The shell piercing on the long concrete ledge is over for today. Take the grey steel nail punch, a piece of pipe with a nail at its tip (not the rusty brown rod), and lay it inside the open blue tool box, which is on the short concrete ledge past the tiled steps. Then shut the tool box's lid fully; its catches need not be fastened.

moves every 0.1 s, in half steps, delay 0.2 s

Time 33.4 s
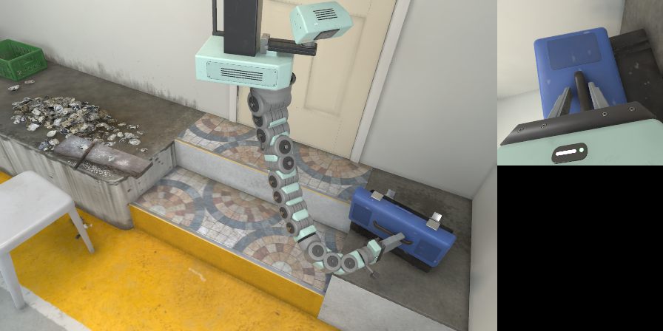C540 R665775474590485540510599513040e561766480

hold
hold
hold
hold
hold
hold
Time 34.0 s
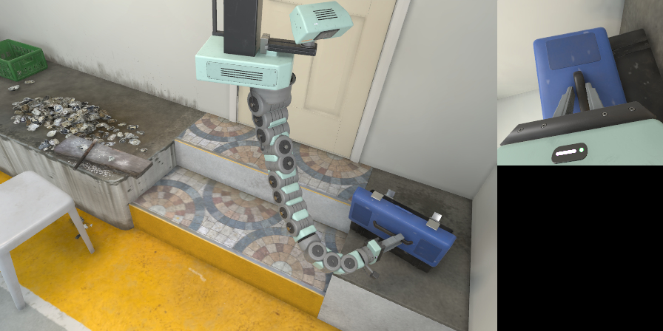C540 R665775474591486540510599513023e561766481

hold
hold
hold
R503492502495500504500
R509486508489500508500
R516478516482500515500
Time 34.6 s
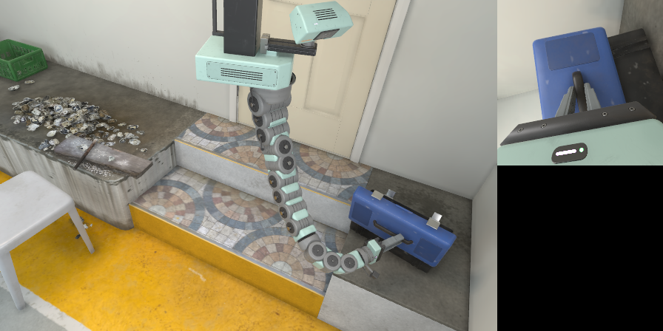C540 R665775474591487540509599512022e561766481

R525470525476500518500
R530468533475500520500
R532470537475498520500
R533476539475498520500
R535480540475498520500
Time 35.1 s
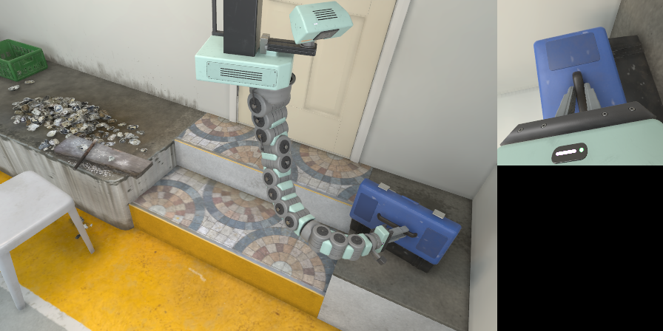C540 R670769480591511539492599491022e560763485

R535486540475498520500
R533488539475498520500
R531492538476498518500e531454499
R532496541476498518500e536452502
R532500541478498519500e543454508
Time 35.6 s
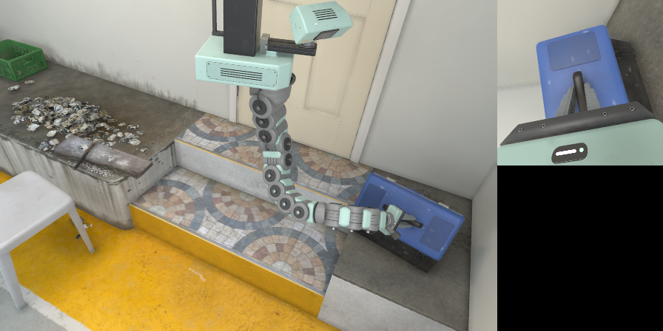C540 R678766490585542532470588464022e565751485

R532504541479498518500e551458515
R530510540478498519500
R530514540478498519500
R529518539478498519500
R529520537478498519500
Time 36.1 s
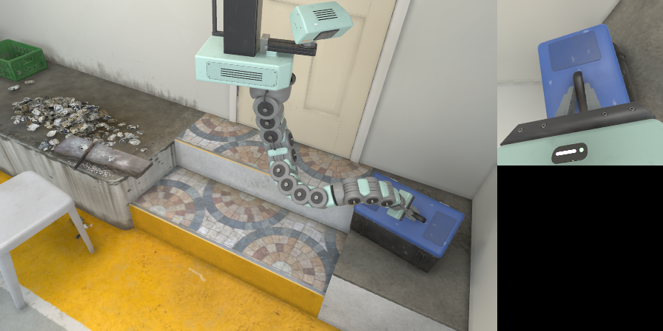C540 R686768499573566517452567443022e578736488

R526524535479498518500
R523524532479498516500
R518522526482498515500
R513520521486498513500
R511518518489498512500
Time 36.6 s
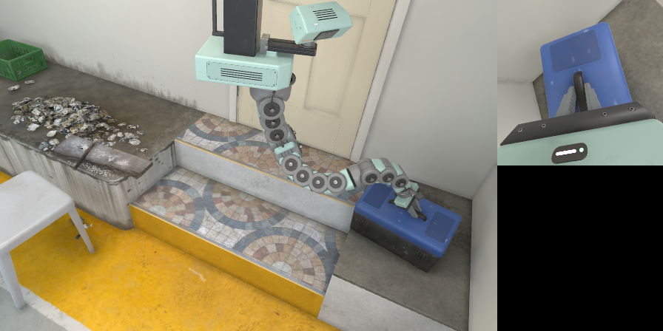C540 R693774508558581499442541430022e595729502

R507518516490498510500
R507516513491498508500
R506514510493498508500
R504514509497498505500
R502512508498498503500
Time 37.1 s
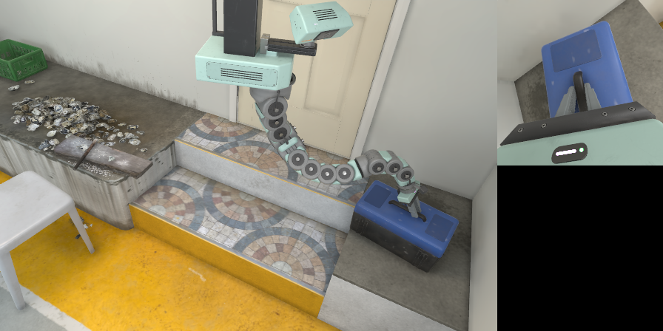C540 R695778511550586488438525426022e605727514

R501508507
hold
hold
R498506503504498500518
hold
hold
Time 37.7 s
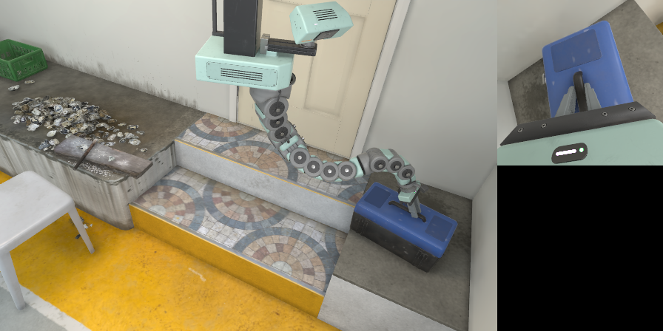C540 R696780512547587485438521425022e607727519

hold
hold
R497504496
hold
hold
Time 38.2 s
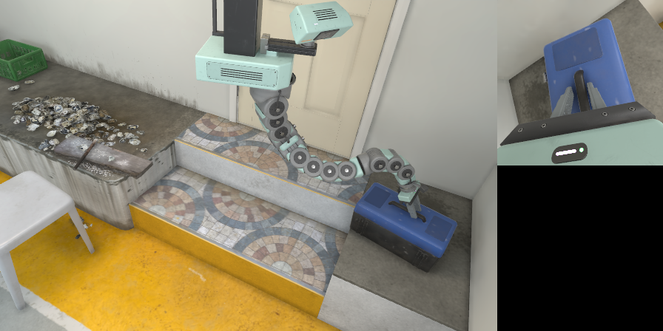C540 R696780513548587487438522425038e607727519

R499500502
R500492500
R503480499500500500460
R512468502500500496500
R525462509503502490500
